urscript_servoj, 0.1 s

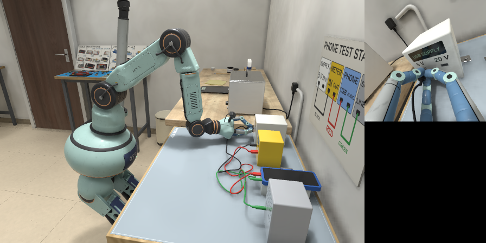R joints 2 40 124 154 77 -27, 577 87 48, 91 39 -13, 10 -51 -86, 1, tips 0 -9 145, 3 4 143, -7 9 146. Torso joints 214. Base. Camera 511 -935 489, -21 90 -38, 97 22 -2
servoj([0.0280, 0.6913, 2.1617, 2.6948, 1.3370, -0.4758])
rq_move(254)
set_thumb([0.000, -0.009, 0.145])
set_index([0.003, 0.004, 0.143])
set_middle([-0.007, 0.009, 0.146])
set_torso([0.214])
set_base([0.000, 0.000, 0.0000])

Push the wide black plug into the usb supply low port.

servoj([0.0238, 0.6921, 2.1571, 2.6951, 1.3327, -0.4768])
rq_move(255)
set_thumb([0.000, 0.002, 0.140])
set_index([-0.006, -0.004, 0.137])
set_middle([0.006, -0.004, 0.137])
set_base([0.000, 0.000, 0.0002])
